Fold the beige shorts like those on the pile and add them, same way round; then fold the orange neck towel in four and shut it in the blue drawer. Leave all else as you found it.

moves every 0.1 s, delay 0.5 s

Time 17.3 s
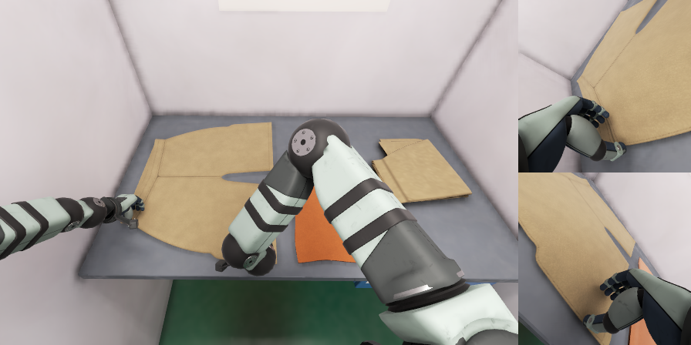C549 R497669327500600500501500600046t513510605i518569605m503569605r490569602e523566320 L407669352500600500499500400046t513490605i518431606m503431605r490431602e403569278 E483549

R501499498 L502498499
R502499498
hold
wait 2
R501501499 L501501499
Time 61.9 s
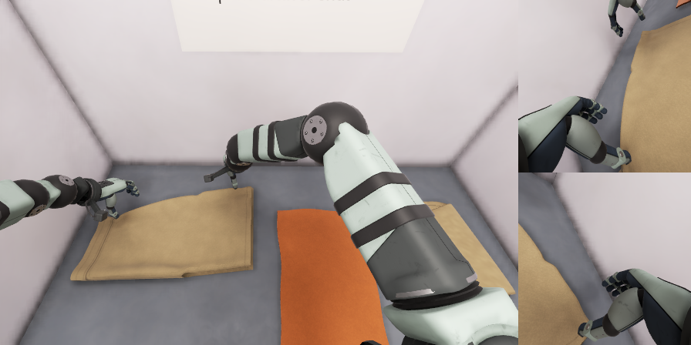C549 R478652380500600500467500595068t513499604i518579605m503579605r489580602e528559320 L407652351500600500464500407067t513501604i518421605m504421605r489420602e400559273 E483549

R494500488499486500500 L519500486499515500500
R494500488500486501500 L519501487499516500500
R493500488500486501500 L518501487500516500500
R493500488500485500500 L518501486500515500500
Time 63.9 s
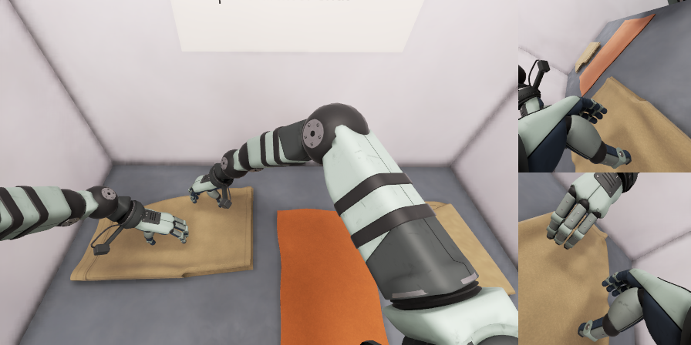C549 R461655358500600500402500522068t513499604i518579605m503579605r489580602e528560321 L441656327500600500401500489067t513501604i518421605m504421605r489420602e410555280 E483549

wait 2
R501499500
L500500500
hold
R501500499
hold
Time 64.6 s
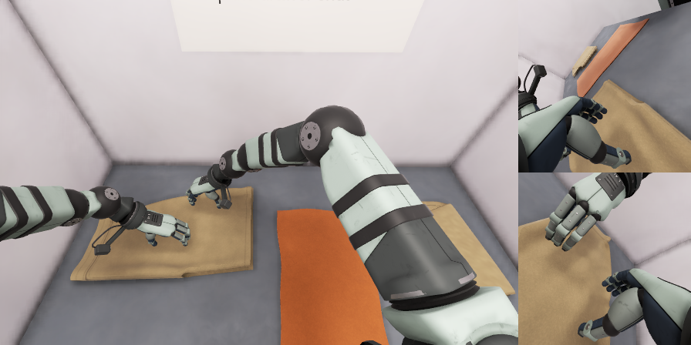C549 R461655357500600500402500518068t513499604i518579605m503579605r489580602e527561321 L442657326500600500400500492067t513501604i518421605m504421605r489420602e411555280 E483549

hold
L502499498
R503499498 L503499498 B501501500
R505499497 L505499497e499502500 B503503500
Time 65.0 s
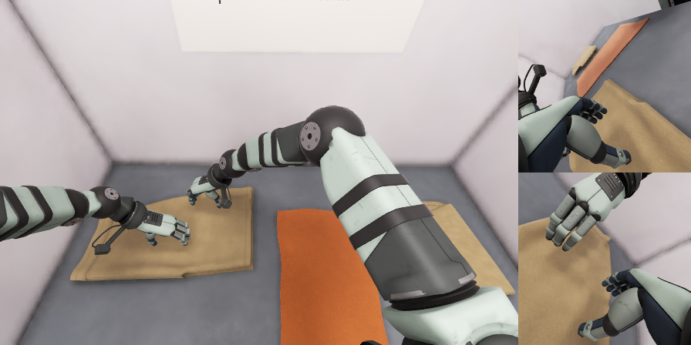C549 R461655357500600500402500518068t513499604i518579605m503579605r489580602e527561321 L441657326500600500400500492067t513501604i518421605m504421605r489420602e411556281 E483549

R507499496 L506499496e499500499 B505505500
R508499496 L507500496e501500500 B506507500
R509500494 L509500495 B507508500
R511499493 L511499493 B509509500
R513499493 L513499492 B510510500
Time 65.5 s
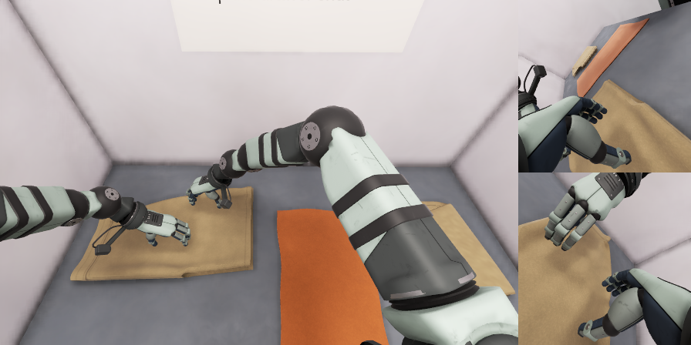C549 R461656357500600500402500518068t513499604i518579605m503579605r489580602e528561321 L442657326500600500400500492067t513501604i518421605m504421605r489420602e411555281 E483549

R514499493 L514500492 B510511500
R514500492 L514500493 B510511500
R515499491 L515499492 B511511500
R515499491 L515499491 B512512500
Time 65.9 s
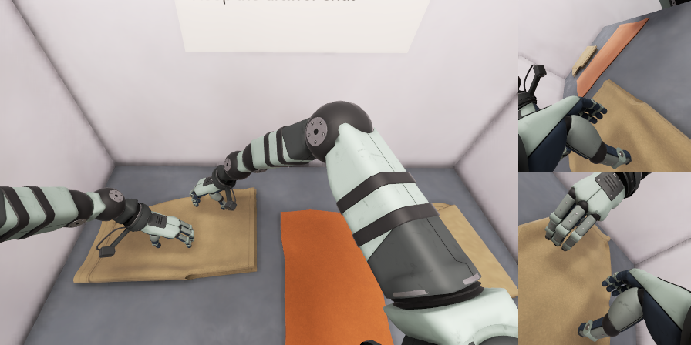C549 R464655356500600500402500518068t513499604i518579605m503579605r489580602e530559321 L445657325500600500400500492067t513501604i518421605m504421605r489420602e411555280 E483549

R515499492 L515499492 B511512500
R514500493 L514499493 B511512500
R513499492e512499502 L514499492 B510511500
R512498493e511499502 L513499493 B509510500
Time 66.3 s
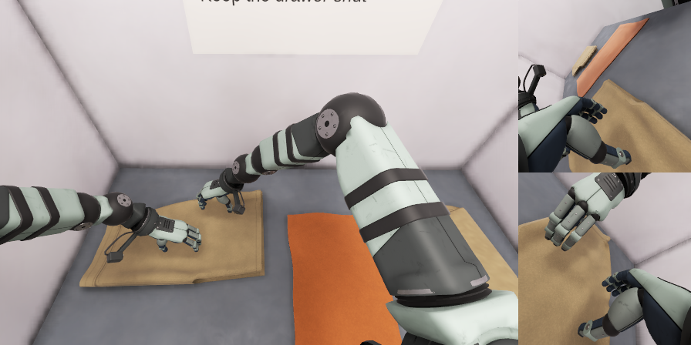C549 R469655353500600500402500519068t513499604i518579605m503579605r489580602e533556321 L450657322500600500400500492067t513501604i518421605m504421605r489420602e413553281 E483549

R512499494e508499501 L511500494 B508509500
R511499494 L510499494 B508507500
R508500495 L508499495 B506506500
R506500497 L506499497 B504505501
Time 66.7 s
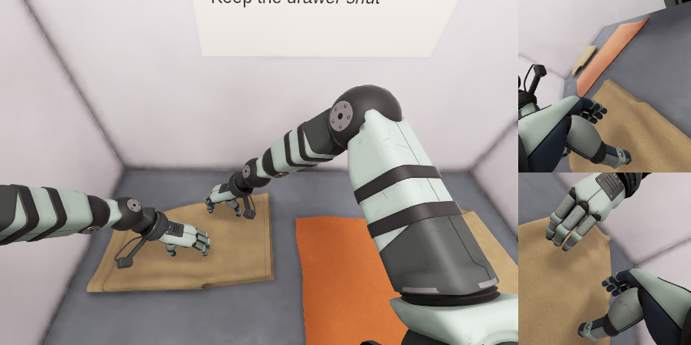C549 R476655350500600500402500519068t513499604i518579605m503579605r489580602e537553321 L456657319500600500400500492067t513501604i518421605m504421605r489420602e415551281 E483549

R504499497 L504500497 B503503500
R502498497 L502499497
hold
hold
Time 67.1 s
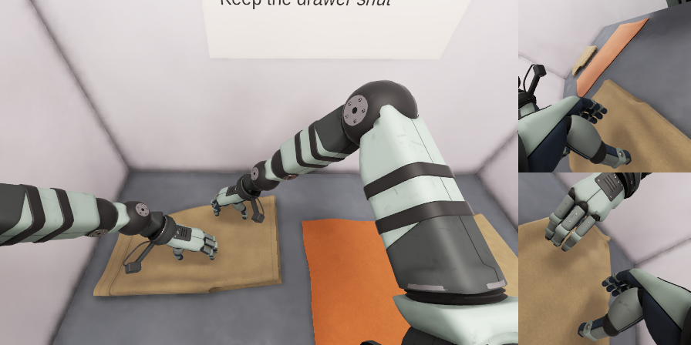C549 R480655348500600500402500519068t513499604i518579605m503579605r489580602e541551322 L461657317500600500400500492067t513501604i518421605m504421605r489420602e417551282 E483549

hold
R500500499
hold
hold
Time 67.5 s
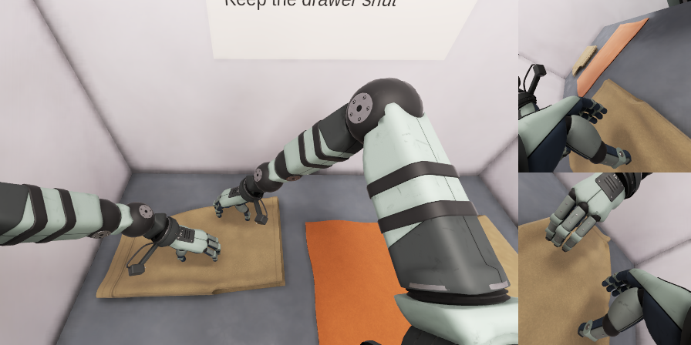C549 R482655347500600500402500519068t513499604i518579605m503579605r489580602e543551321 L463657316500600500400500492067t513501604i518421605m504421605r489420602e418550282 E483549

hold
R497500500500499500500 L501501498
R493500502500497500500 L502503498
R488502504500496500500 L502505497500501500500
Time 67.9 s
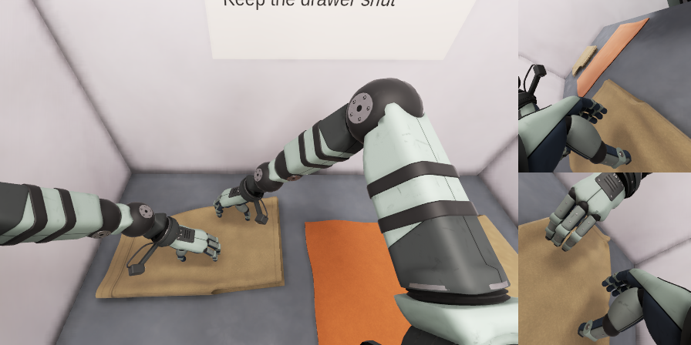C549 R482655347500600500402500519068t513499604i518579605m503579605r489580602e542551321 L463657316500600500400500492067t513501604i518421605m504421605r489420602e417550282 E483549

R486504506500495500500 L503507497
R484506506500493500500 L503509497500502500500
R484507507500492500500 L504510497
R484508506500492500500 L504510497501501500500
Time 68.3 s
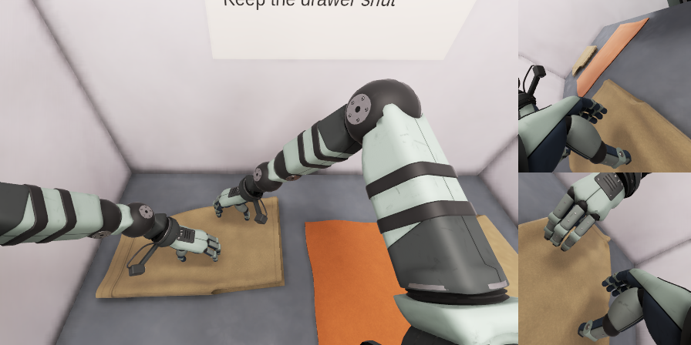C549 R481656347500600500402500518068t513499604i518579605m503579605r489580602e542551322 L463657316500600500400500492067t513501604i518421605m504421605r489420602e417550283 E483549

R486509506500493500500 L504510496501501500500
R487511505500495501500 L504509496500502500500
R489514504500497501500 L504509496
R492514503501498500500 L504509496500501500500
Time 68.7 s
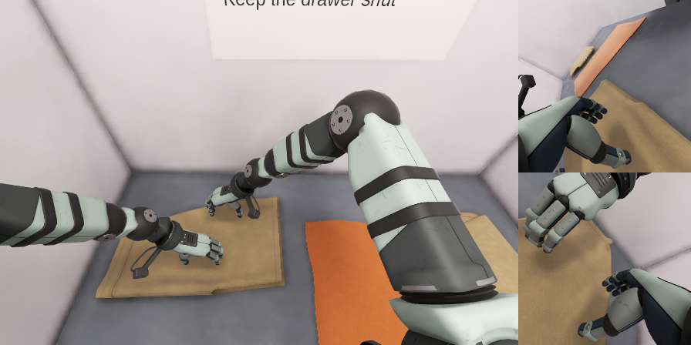C549 R475658350500600500400500509068t513499604i518579605m503579605r489580602e538556322 L464660315500600500400500494067t513501604i518421605m504421605r489420602e419553284 E483549

R494513503 L503507497
R496510501500499500500 L503505498500501500500
R497507500 L502503498
hold
